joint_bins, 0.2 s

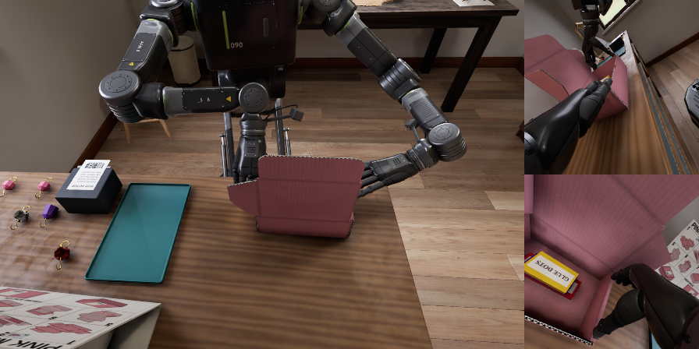R joints 80 19 -89 104 39 -94 97, 488 -16 870, 1 1 -100, 98 -22 1, 92, tips 15 -8 124, 20 100 126, 4 99 126, -12 102 122, -28 99 105. L joints 39 44 -26 71 104 -85 -80, 486 275 816, 2 -31 -95, -9 95 -31, 30, tips 56 -104 75, 27 -143 97, 4 -154 102, -18 -145 97, -40 -123 85. Torso joints 267. Base. Camera 977 -29 1454, -67 3 -74, 9 100 -4

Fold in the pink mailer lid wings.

128 128 128 127 128 128 128 206 128 128 128 128 128 128 128 128 128 128 128 128 128 128 128 125 123 127 117 125 130 116 79 128 128 128 128 128 128 128 128 128 128 128 128 128 128 128 128 128 128 128
